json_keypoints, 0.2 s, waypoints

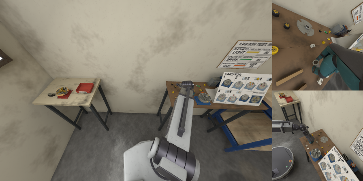R 509 -420 28, -18 -1 -98, 43 -90 -7, 3, tips 15 31 122, 15 65 123, 7 33 73, -8 29 67, -17 31 59. Base. Camera 31 159 760, 65 -9 -75, -14 -99 0
{"arm": {"points": [531.3, -418.8, 145.7, 504.3, -409.1, 28.6, 514.1, -430.0, 26.9], "thumb": [15.0, 30.7, 122.1], "index": [15.4, 64.7, 122.6], "middle": [6.7, 32.8, 73.5], "ring": [-7.8, 28.8, 67.3], "little": [-16.8, 30.9, 59.1]}, "base": [0.0, 0.0, 0.000]}

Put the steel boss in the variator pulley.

{"arm": {"points": [497.0, -435.9, 147.9, 505.6, -410.5, 30.5, 515.7, -427.7, 29.2], "thumb": [15.3, 39.5, 120.0], "index": [16.2, 58.1, 121.7], "middle": [6.7, 32.8, 73.0], "ring": [-8.0, 28.9, 65.8], "little": [-16.0, 31.1, 60.2]}}
